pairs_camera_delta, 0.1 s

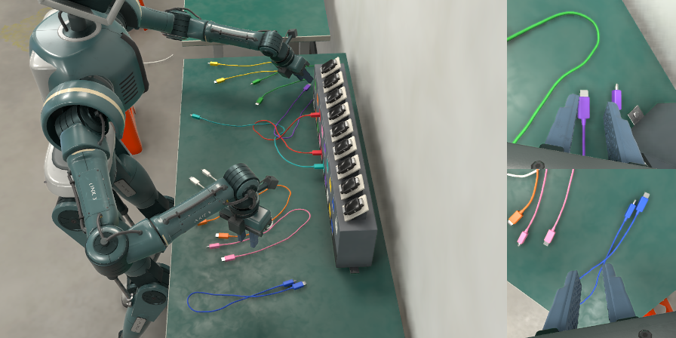R -13 161 1581, 6 65 76, 84 38 -39, 24. L 166 -293 2192, 54 38 75, 68 32 -66, 28. Base. Camera 1427, -2 -69 -72

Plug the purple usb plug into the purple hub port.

R: position x=+0 y=+0 z=+0 | L: position x=+0 y=+11 z=+8 rotation rx=+2.6 ry=+2.1 rz=-4.2 | base forward=+0 left=+0 turn_left=+0.0
